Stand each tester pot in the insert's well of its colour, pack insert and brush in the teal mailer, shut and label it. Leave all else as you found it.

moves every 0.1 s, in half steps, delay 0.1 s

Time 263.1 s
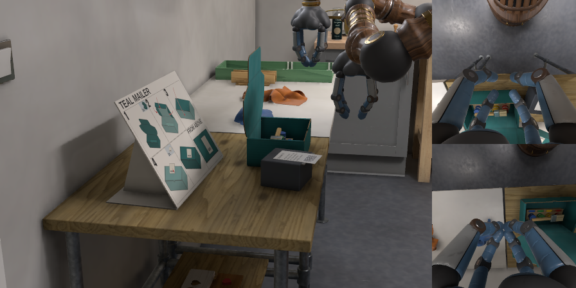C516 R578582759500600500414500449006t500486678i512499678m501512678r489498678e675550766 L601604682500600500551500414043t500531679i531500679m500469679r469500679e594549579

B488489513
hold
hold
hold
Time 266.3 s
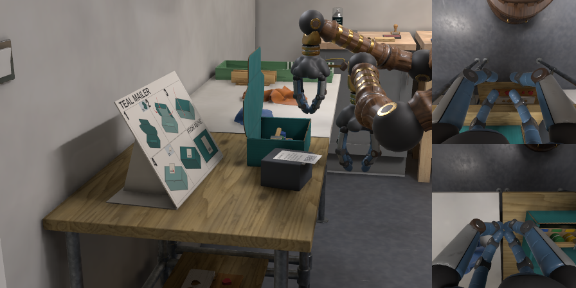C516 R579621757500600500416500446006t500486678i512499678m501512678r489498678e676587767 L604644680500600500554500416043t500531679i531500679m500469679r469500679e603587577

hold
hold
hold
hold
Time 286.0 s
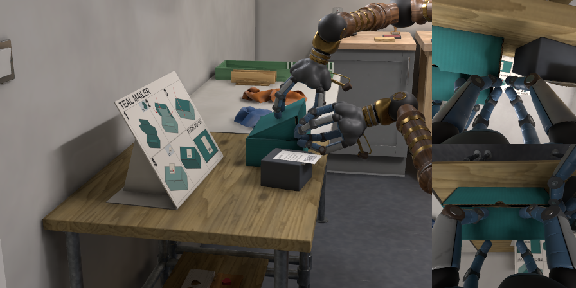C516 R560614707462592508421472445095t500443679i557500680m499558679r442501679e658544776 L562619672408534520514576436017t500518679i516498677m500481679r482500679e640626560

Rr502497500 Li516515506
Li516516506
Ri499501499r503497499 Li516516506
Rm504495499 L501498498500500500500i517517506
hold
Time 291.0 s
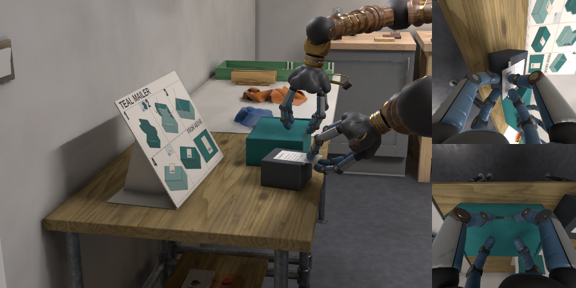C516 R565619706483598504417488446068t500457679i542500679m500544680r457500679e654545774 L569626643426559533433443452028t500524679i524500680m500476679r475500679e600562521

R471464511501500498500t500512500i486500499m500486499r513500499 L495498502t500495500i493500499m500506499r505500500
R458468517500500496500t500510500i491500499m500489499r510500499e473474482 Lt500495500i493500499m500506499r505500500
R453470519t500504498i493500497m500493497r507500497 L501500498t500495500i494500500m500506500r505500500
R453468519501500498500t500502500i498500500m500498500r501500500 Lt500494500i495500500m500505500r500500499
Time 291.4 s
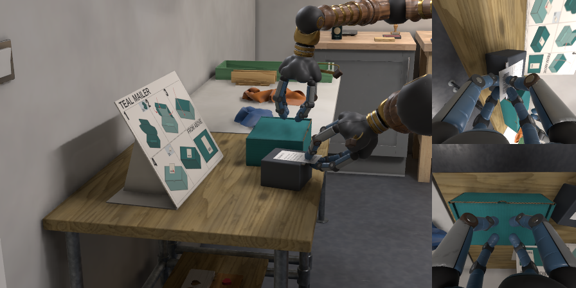C516 R558611709485599504416489446038t500471679i528500679m500529679r471500679e651540772 L567626644426558533433443452016t500518679i517500679m500483679r479500679e599561521

R453468519501500498500t500501500m500499500r500499500 Lt500500499i499500500m500505500r499500499
R452470521t500505499i495500499m500495499r504500499 Lt500497498i496500498m500503498r504500498
R452470521501500498500t500501500i499500500m500499500r500500501 Lt500493496i491500495m500508495r510500497
R452468521i499500500m500499500r500501500 Lt500491496i489500494m500509494r512500496
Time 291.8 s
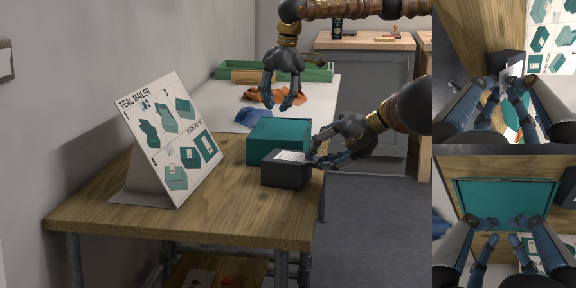C516 R547605713487599503416491446032t500474678i525500678m500526678r474500678e645537767 L567626644426558533434442452012t500517679i514500679m500486679r481501678e599561521

R453468519503500499500t500503499i495500498m500495498r504500498e468476469 L503498499t500492496i491500495m500507496r509499496
R453468519503500499500t500499500i501500500m500501500r499500500e464476463 L505494498t500492496i492500495m500507496r509498495e497490503
R453468519501502498500t500503498i496500498m500496498r505500498e465482461 L507474499t500492496i491500495m500508496r509498495e494474499
R453468519501502498500t500505497i492500496m500492496r509500496 L510442498i490499494m500509495e493462497
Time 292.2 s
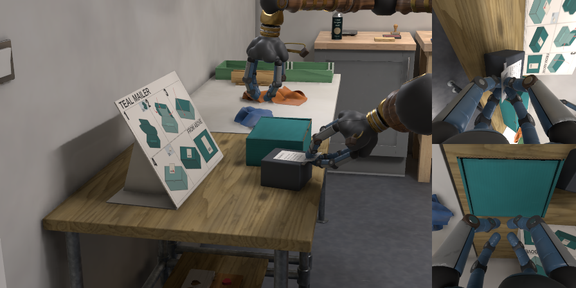C516 R536598718489599504416493446029t500475678i523500677m500524677r475500677e639532761 L567624644426558533434442452005t500513678i511500677m500489677r487501676e599561521

R465476515t500509496i488500494m500488494r513500494 L512420507t500493496i488499493m500510494r507499496
R483484508 L503412528500498500500t500493496i488499493m501511494r507500496
Rt500503499i495500498m500495498r505500498 L497420558500494500500i487499493r508500496
Rt500492504i510500506m500510506r490500506 L490432589498492499500
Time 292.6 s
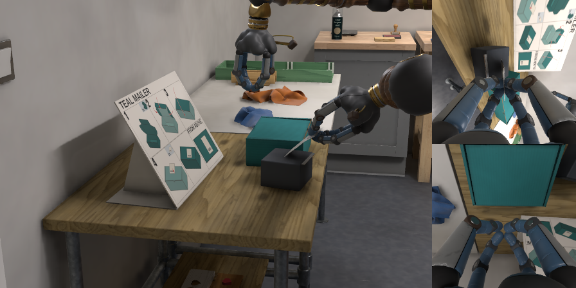C516 R529594721490599505416494446010t500483674i512500672m500513672r487500672e634529755 L568606650426559532434443451003t500512677i510500677m499490677r488501676e594551528

Rt500495503i506500504m500506504r494500504 L487446610498490499500i487499492
Rt500494504i511500506m500510506r490500506 L486460618499490502500t500496498i492499495m501506496r503500498e466490640
L487472621501490503500t500495497i490499494m501508495r505500497e478494643
Ri505500502 L487484621501490503500i489499493m501509494r506500496e490504639
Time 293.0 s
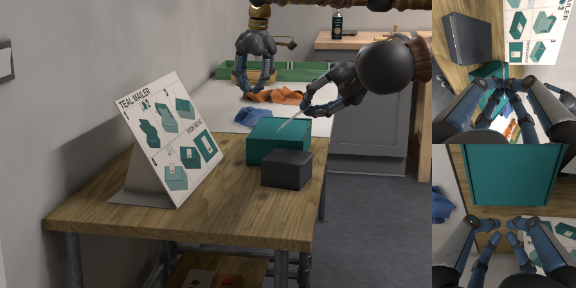C516 R529594721490599505416494446026t500477678i521500678m500522678r478500678e634529755 L565597672424559527437443448003t500512678i510500677m499489677r488501676e587549550

L488500619502490501500t500493496i487499492m501511494r508500496e500508635
L485510620502490501500
L485516620501492503500
L484524617501492503500
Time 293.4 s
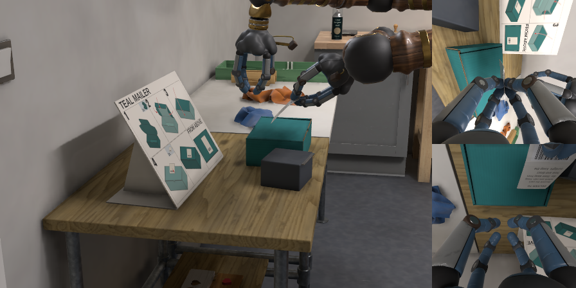C516 R529594721490599505416494446029t500475679i524500679m500524679r476500679e634529755 L561598702422559520442443442003t500512677i510500677m499490677r488501676e588550588

L486522592502494501500
L494510543
hold
Lt501495497i489498493m501508495r505501497
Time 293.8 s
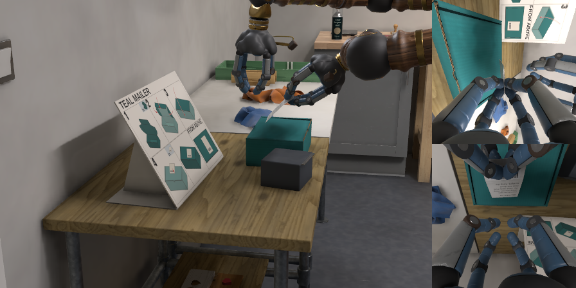C516 R529594721490599504416494446029t500475679i524500679m500524679r476500679e634529755 L559601715421559517444443440003t500512677i510500677m499490677r488501676e592552602

Lt501496498i491498494m501506496r503501498
L501500498t501496498
Lt501496498
R504498502 Lt501496498r503500499
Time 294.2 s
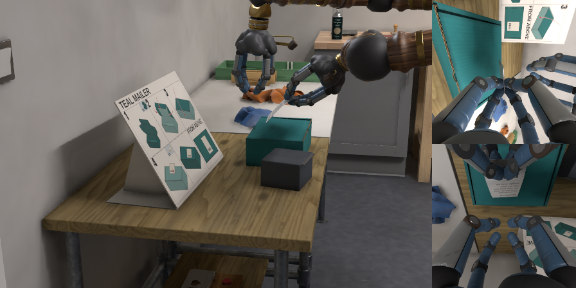C516 R529594721490599505416494446029t500475679i524500679m500524679r476500679e634529755 L559601715421559518444443440003t500512678i510500677m499489677r487502676e592552601

hold
R503496499
hold
hold
R501514498 L499516497e502506501
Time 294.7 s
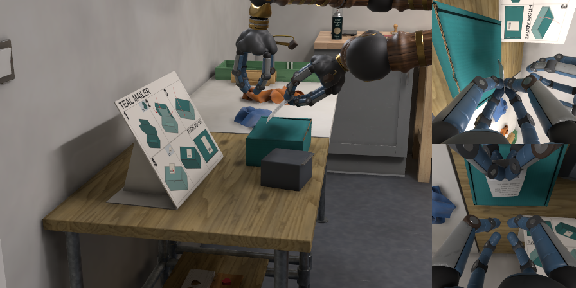C516 R529594722490599505416494446029t500475679i524500679m500524679r476500679e634529755 L559601715421559518444443440003t500512678i510500677m499489677r487502677e592552601

R503532499 L497534497e503512499
R511544496 L502540494
R520548493 L509538495
R525548491 L515536496
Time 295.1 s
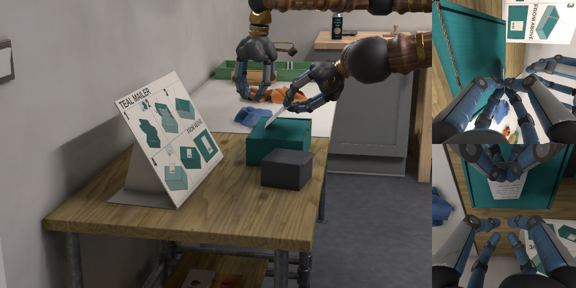C516 R530601722490599505416494446029t500475679i524500679m500524679r476500679e635532756 L558608715421559518444443440003t500512678i510500677m499489677r487502677e592555600

R527550492e506528507 L518532495
R525548493 L516528494
R520544493 L511524494
R514536493 L508512497
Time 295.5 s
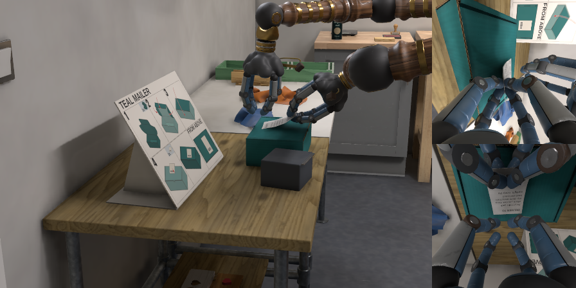C516 R535612721490599505416494446029t500475679i524500679m500524679r476500679e638538759 L561615714421559518444443440003t500512678i510500677m499489677r487502677e593559601

R509528495 L503502497
R505524498
R503520499 Lt501496498i490498494r503501499
R501512498 Lt501497498r505499497
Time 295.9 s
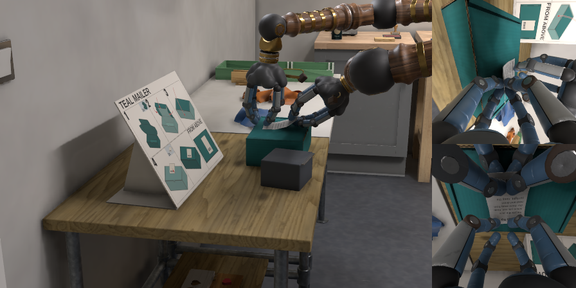C516 R537619720490599505416494446029t500476678i524500678m500524679r476500679e639543760 L562617714421559518444443440003t500512678i510500677m499489677r487502677e594560601

Lt501496497i492500496m501508496r506499496
Rt500498501i502500501 Lt501494497i491500495m501509495r507499495
Lt501493496i489500494m501511494r508499495
Lt501496498i493500496m501507496r504499498
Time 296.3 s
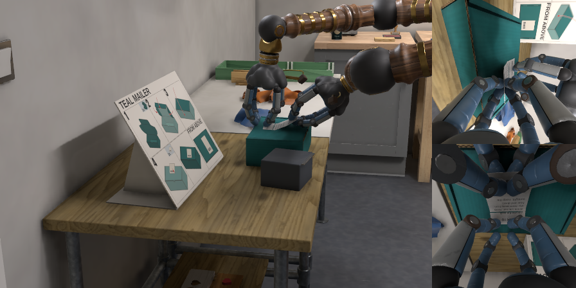C516 R537620720491599505416494446028t500477678i523500678m500524679r476500679e639543760 L562617714421559518444443440004t500512677i510500677m499489677r488501676e594560601

Ri502500502 Lt501496498
Ri503500502 L502496496t501497498i492500495
Rt500497502 Lt501496498
Lt501496498i491500495m501508496r505499497
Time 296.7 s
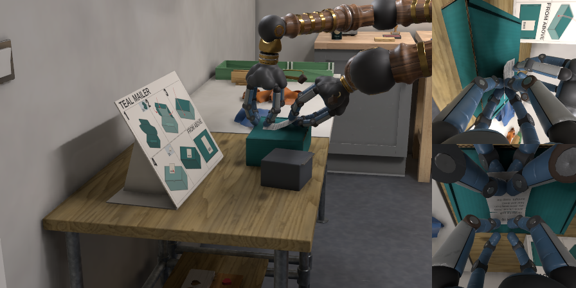C516 R537620720491599505416495446028t500476678i523500678m500524679r476500679e639543759 L562617714421559518444443440004t500512678i510500677m499489677r488501676e594560601

Lt501495497i490500494m501509495r507499496
Ri504500503 Lt501494497i489500494m501511494r509499495
Lt501494496i489500493m501511493
Rt500496502 Lt501497499i494500497m501506497r504500498
Lt500501500i501500500m500499500r499500500
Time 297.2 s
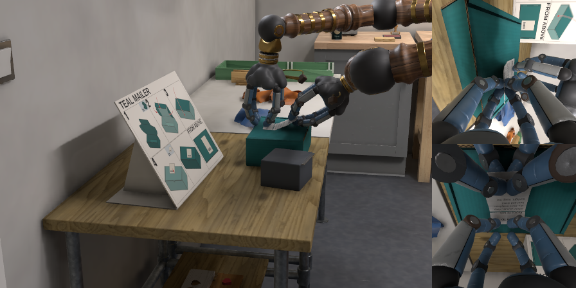C516 R537620720491599505416495446029t500476679i523500678m500524679r476500679e639543759 L562617714421559518444443440003t500512677i510500677m499489677r488501676e594560601

Ri505500503
Lt500502500i502500500m500498500r498500500
Ri506501503 Lt500502500i502500500m500498500r498500500
Lt500503500i503500500m500497500r497500500
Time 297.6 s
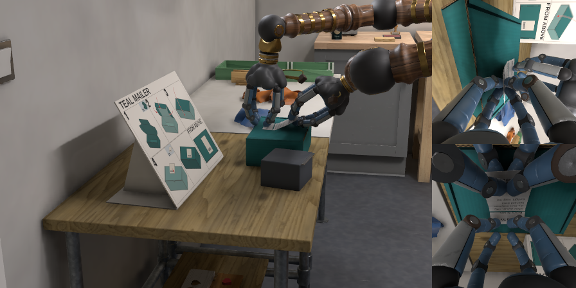C516 R537620720491599504416494446029t500476679i523499679m500524679r476500679e639543759 L562617713421559518444443440008t500514678i512500677m499487677r486501676e594560600

Li504501500r499500500
Ri507501503 Li504501500r501500500
L502498496r501500500
Ri508501503
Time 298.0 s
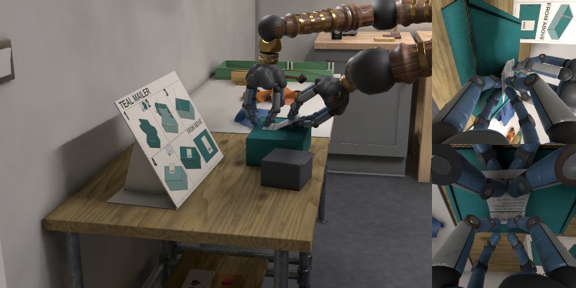C516 R537620720491599504416494446029t500476679i523499679m500524679r476500679e639543759 L562617714421559518444443440013t500517678i514499677m499484678r485501676e594560600

Rt500496502 Li503502501
hold
Ri508501503
Ri509501503 Li503503501
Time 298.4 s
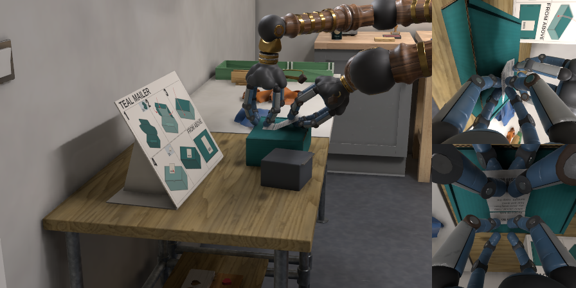C516 R537620720491599505416494447029t500476679i523500678m500524679r476500679e639543759 L562617713421559518444443440013t500517678i515499676m499484678r485501676e594560600

L502498496
L504498495
Rt500495502 L511498496i502502501
L518498495t500502500i501499501m500498500r498499501
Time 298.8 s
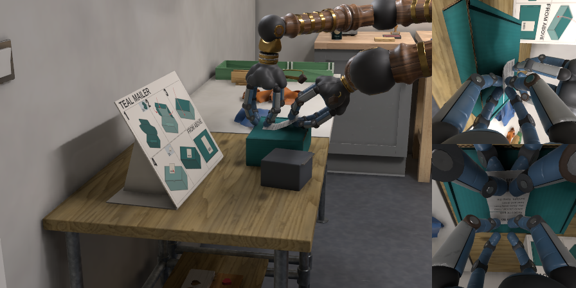C516 R537620720491599505416495447029t500476679i525500678m500524679r476500679e639543759 L563617713421559518444443440013t500517678i517502677m499484678r485501676e594560600

Ri508501504 L522496494t500502501i502499501m500497501r497499502
L523496492t500502501i502499501r496499502
L527494492m501498501
Ri508502504 L534492491t500501500r498500501
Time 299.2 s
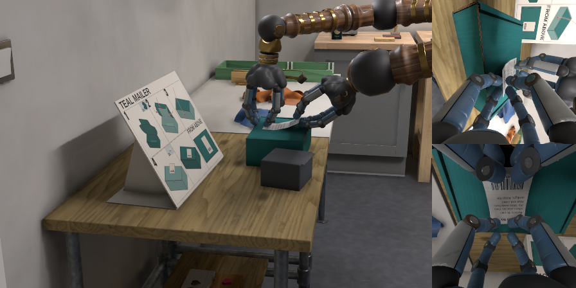C516 R537620720491599505416494446029t500475679i524500678m500524679r476500679e639543759 L568616712421559518444443440017t500519679i519501678m499482678r483500678e594561600

R505508498 L537482479e496492494
R511506496 L541468457499500497500
R522504494e509500510 L524458430498500490500r499500500
R535504489i509500504 L496456404496500483500
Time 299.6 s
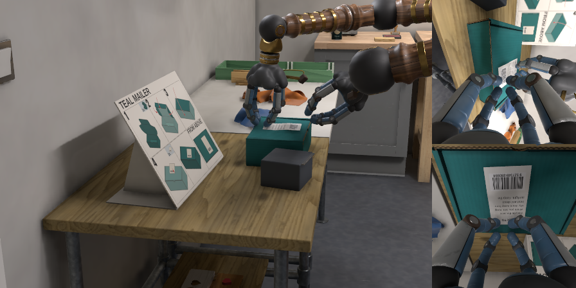C516 R538620720490599504416494446029t500475679i524502678m500524679r476500679e639543760 L576611705422560518442444441019t500519679i519500678m500481679r481500679e593560598

R545506487 L475456387493500480500
R555506484t500497502i508497504 L469458384494498478500e481476383
R561506485 L469460386494498478500e488474382
R563508486i508496503 L469460386492500477500e496478383
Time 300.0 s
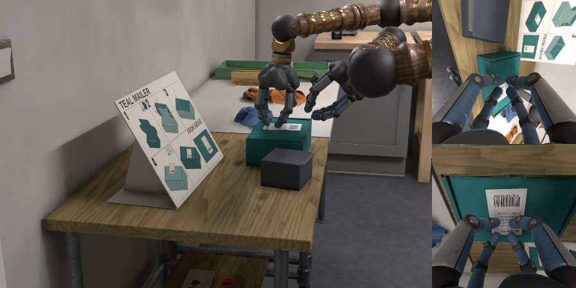C516 R549619717489599505416494446031t500474680i525503680m500524679r476500679e646543767 L570602678434573516434452443019t500520679i519500678m500481679r481500679e587554568

R558510486 L475470411495500482500e501486407
R549508488t500498501i507496503 L489484456498498490500
R534506491
R517506496t500499500i506496503
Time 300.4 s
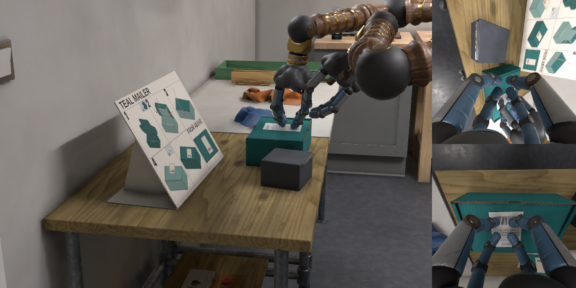C516 R558620715489599505416494446031t500474680i526501680m500524679r476500679e651544771 L567598667440579515430457444019t500520679i519500678m500481679r481500679e587552556

R507506499i506497502
Ri506496502
Ri506496502
R503496497t500494500i511496502m500505500r495500500 L500492496t500506500i507500500m500493500r494500500
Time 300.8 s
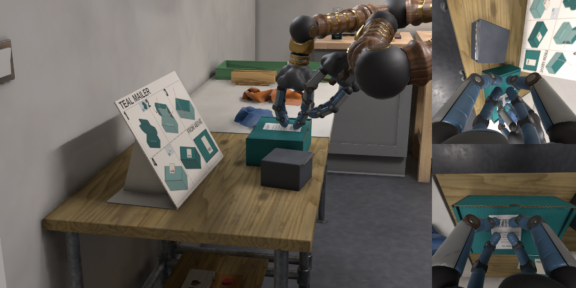C516 R559620715490599504416494446031t500474680i526501679m500524679r476500679e652544772 L567598667440579514430457443019t500520679i519500678m500481679r481500679e587552556

R504482500t500487500i518496502m500511500r489500500 L499480491499500497500t500512500i512500500m500488500r488500500
R504466500t500485499i524498500m500516500r484500500 L499470487498500495500t500516500i517500500m500483500r483500500
R506456502t500485499i516502498m500518500r482500500e496474500 L499466487499500493500t500517501i519500501m500481501r481500501
R510454507t500490499i507503498m500514500r486500500e502472505 L497468486501500494500t500517501i519500501m500481501r482500501
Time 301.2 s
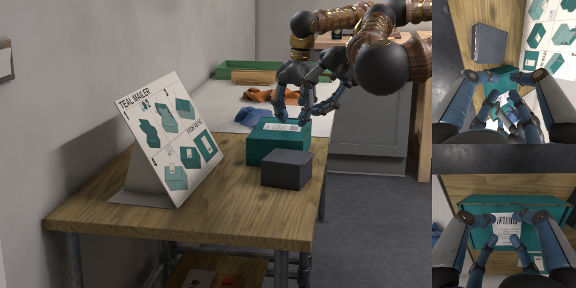C516 R560615715490599505416494446056t500460679i545497680m500536679r464500679e652543772 L567593665442580513429458444045t500533679i531500678m500469678r468500678e587550555

R514448513i500503499e506476507 L497470486498500495500t500512500
R517446516t500498500e512472512 L497468486498500495500r493500500
R519446521 L497468486499500493500
R519448521 L497468486499500493500e498476490
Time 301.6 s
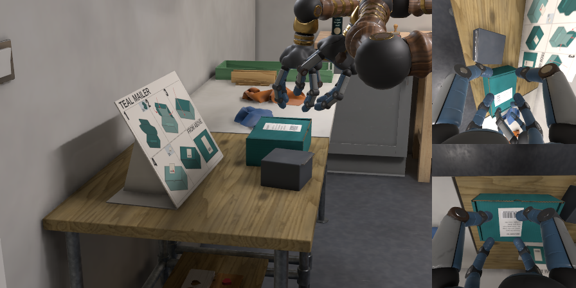C516 R563604719490599505416494446074t500453679i548500679m500547679r453500679e655535775 L566587663446583512427461444075t500547679i547500679m500453679r454500679e587547553

R518446519 L497468486500500496500e497450488
R520448519 L497468486500500496500e497450486
R520446519 L499468487499500493500e499464493
R520448519 L500476489e500484496
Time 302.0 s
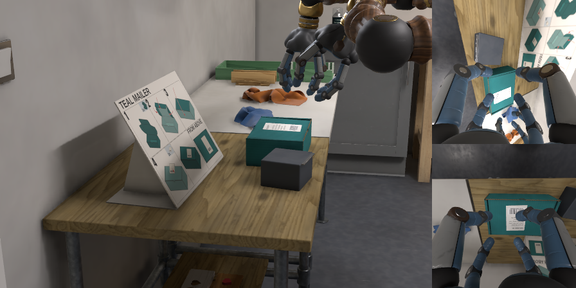C516 R567593724490599505416494446075t500453679i547500679m500547679r453500679e660529779 L565580660450586512425463445075t500548679i548500679m500452679r453500679e586538550

R520448519 L501488494
R515458515
R508480506
hold
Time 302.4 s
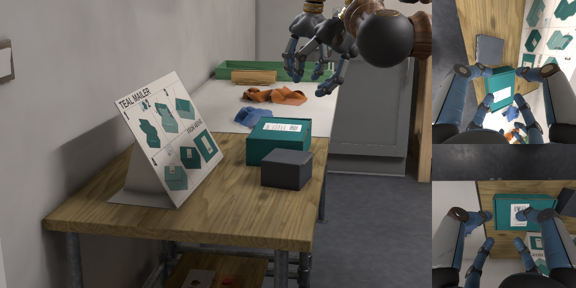C516 R570583728490599505416494446075t500453679i547500679m500547679r453500679e664524781 L565578659451586512424465445075t500548679i548500679m500452679r453500679e586535549

hold
hold
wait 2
R502498496
R502498494 L502500496
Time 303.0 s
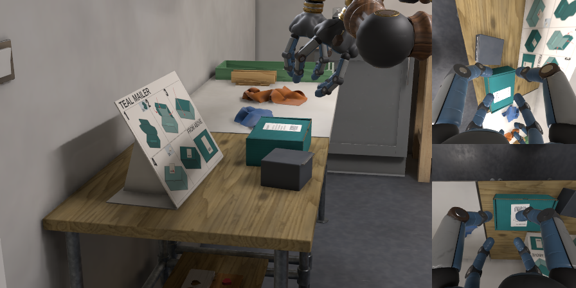C516 R570583728490599505416494446075t500453679i547500679m500547679r453500679e664524781 L565578659451586511424464445075t500548679i548500679m500452679r453500679e586535550

hold
hold
hold
hold
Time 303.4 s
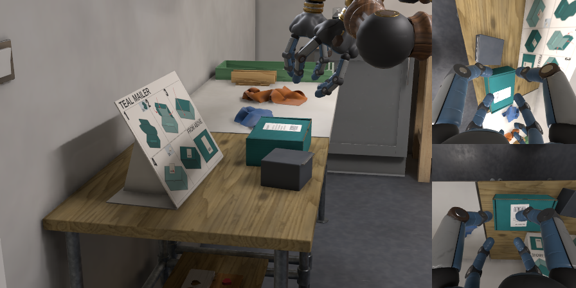C516 R570583727490599505416494446075t500453679i547500679m500547679r453500679e664524781 L565578659451586511424464445075t500548679i548500679m500452679r453500679e586536549

hold
hold
hold
hold
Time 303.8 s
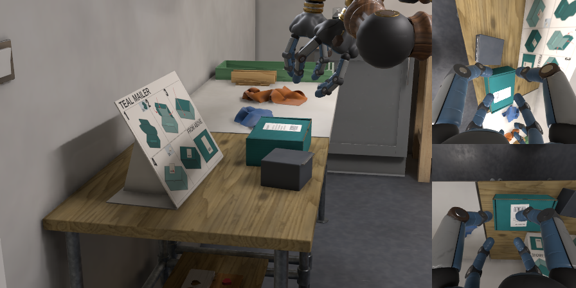C516 R570583727490599505416494446075t500453679i547500679m500547679r453500679e664524781 L565578659451586511424464445075t500548679i548500679m500452679r453500679e586536549

hold
hold
hold
hold
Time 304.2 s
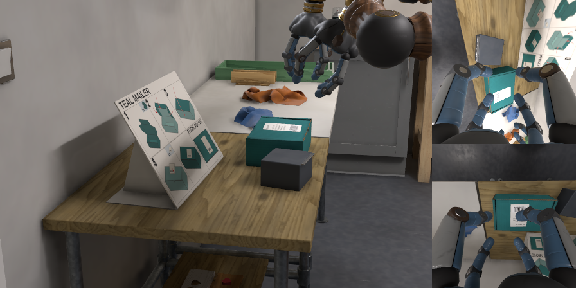C516 R570583727490599505416494446075t500453679i547500679m500547679r453500679e664524781 L565578659451586511424464445075t500548679i548500679m500452679r453500679e586536549

done
